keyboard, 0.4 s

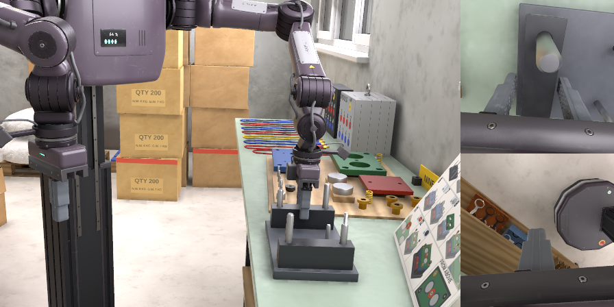R -276 319 777, 0 100 0, -73 0 69, 0. L 189 429 1115, -1 100 0, 0 0 -100, 50. Base. Camera 491, 1 26 97, 100 -3 0

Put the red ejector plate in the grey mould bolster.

L> r36
